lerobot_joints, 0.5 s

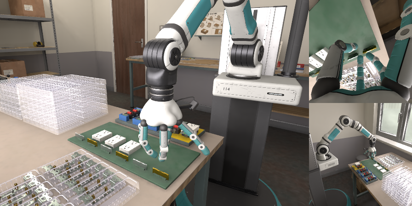R joints 14 38 91 0 50 -11, 627 -144 811, -1 0 -100, 100 -5 -1, 28, tips 0 -25 147, 112 -37 129, 14 19 147, -10 13 147, -68 -22 147. Torso joints 573. Base. Camera 1071 61 1103, -85 -43 -30, -45 89 0
{"j1.pos": 14.2, "j2.pos": 38.3, "j3.pos": 91.5, "j4.pos": -0.3, "j5.pos": 50.5, "j6.pos": -11.1, "grip.pos": 17, "thumb_x.pos": 0.0, "thumb_y.pos": -24.7, "thumb_z.pos": 147.0, "index_x.pos": 112.1, "index_y.pos": -36.6, "index_z.pos": 129.3, "middle_x.pos": 14.1, "middle_y.pos": 19.4, "middle_z.pos": 146.7, "ring_x.pos": -10.1, "ring_y.pos": 13.2, "ring_z.pos": 146.6, "little_x.pos": -68.1, "little_y.pos": -22.4, "little_z.pos": 146.9, "t1.pos": 573.1, "forward.pos": 0.0, "left.pos": 0.0, "turn_left.pos": 0.0}

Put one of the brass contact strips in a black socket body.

{"j1.pos": 12.7, "j2.pos": 42.7, "j3.pos": 86.2, "j4.pos": 0.3, "j5.pos": 51.2, "j6.pos": -3.2, "grip.pos": 18, "thumb_x.pos": 0.0, "thumb_y.pos": -24.8, "thumb_z.pos": 147.0, "index_x.pos": 111.5, "index_y.pos": -36.4, "index_z.pos": 129.7, "middle_x.pos": 14.8, "middle_y.pos": 20.1, "middle_z.pos": 146.8, "ring_x.pos": -10.1, "ring_y.pos": 13.2, "ring_z.pos": 146.6, "little_x.pos": -67.7, "little_y.pos": -22.4, "little_z.pos": 146.9, "t1.pos": 573.2, "forward.pos": 0.1, "left.pos": 0.0, "turn_left.pos": 0.0}
